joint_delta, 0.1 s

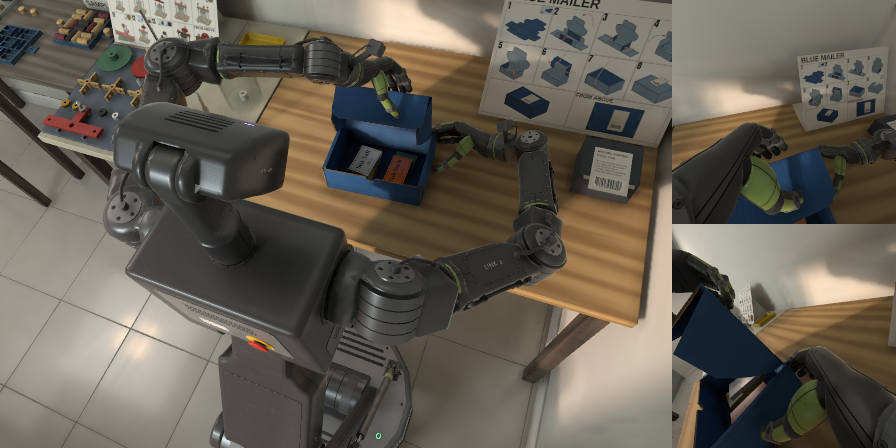R joints 53 39 -60 56 137 -69 -21, 524 -154 939, -50 76 -42, 84 55 0, 86, tips 15 -3 124, 21 98 125, 4 98 126, -12 98 121, -28 98 106. L joints 97 22 -92 100 64 -59 102, 519 -78 1100, -5 -55 -84, -100 -4 8, 61, tips 15 -8 125, 21 -84 126, 4 -85 125, -13 -85 121, -27 -87 109. Torso joints 467. Base. Camera -160 -318 1866, 40 29 -87, 37 -92 -14

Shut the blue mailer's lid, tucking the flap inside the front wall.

R500499500499500499500499t500500500i500500500m500500500r500500500l500500501 L501485495466591481461498t498498500i500500500m500501500l500500500 B500500500
